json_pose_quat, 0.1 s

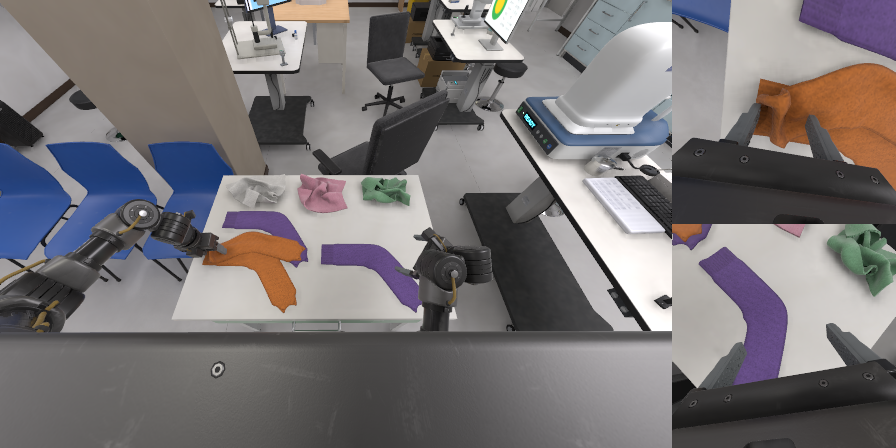R 413 -227 916, 49 38 -79, 80 -56 22, 110. L 463 434 827, 14 -5 -99, 2 -100 6, 62. Base. Camera 119 0 1553, 53 0 -85, 0 -100 0
{"right": {"position": [0.413, -0.227, 0.916], "rotation": [0.050, -0.823, -0.465, -0.323], "gripper": 0.110}, "left": {"position": [0.463, 0.434, 0.827], "rotation": [0.028, 0.997, 0.013, 0.072], "gripper": 0.062}, "base": [0.000, 0.000, 0.000]}

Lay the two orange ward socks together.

{"right": {"position": [0.413, -0.228, 0.916]}, "left": {"position": [0.463, 0.434, 0.822], "rotation": [0.032, 0.997, 0.013, 0.072]}}
